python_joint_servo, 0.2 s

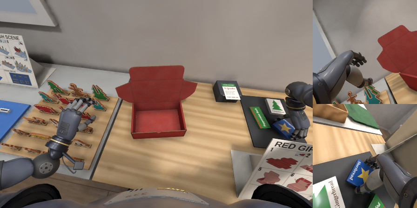R joints 69 60 -106 47 82 -86 143, 404 -658 824, 0 0 -100, -88 -48 0, 84, tips 16 -5 125, 21 97 126, 4 92 125, -13 92 122, -28 92 108. L joints -9 84 -52 132 90 59 -41, 401 254 999, 82 -28 -50, -48 16 -86, 55, tips 15 -12 124, 21 -82 125, 4 -82 125, -13 -82 122, -28 -84 109. Torso joints 748. Base. Head 0 56. Camera 122 0 1448, 57 0 -82, 0 -100 0
right.servo_j([1.204, 1.044, -1.852, 0.816, 1.425, -1.508, 2.494])
right.gripper.move(0.084)
right.move_thumb(0.016, -0.005, 0.125)
right.move_index(0.021, 0.097, 0.126)
right.move_middle(0.004, 0.092, 0.125)
right.move_ring(-0.013, 0.092, 0.122)
right.move_little(-0.028, 0.092, 0.108)
left.servo_j([-0.157, 1.468, -0.900, 2.308, 1.573, 1.025, -0.721])
left.gripper.move(0.055)
left.move_thumb(0.015, -0.012, 0.124)
left.move_index(0.021, -0.082, 0.125)
left.move_middle(0.004, -0.082, 0.125)
left.move_ring(-0.013, -0.082, 0.122)
left.move_little(-0.028, -0.084, 0.109)
torso.move(0.748)
base.move(0.000, 0.000, 0.000)
head.move(0.000, 0.969)

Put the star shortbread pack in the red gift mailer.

right.gripper.move(0.066)
right.move_thumb(0.015, 0.005, 0.126)
right.move_index(0.021, 0.093, 0.127)
right.move_middle(0.004, 0.085, 0.125)
right.move_ring(-0.013, 0.089, 0.122)
right.move_little(-0.028, 0.092, 0.109)
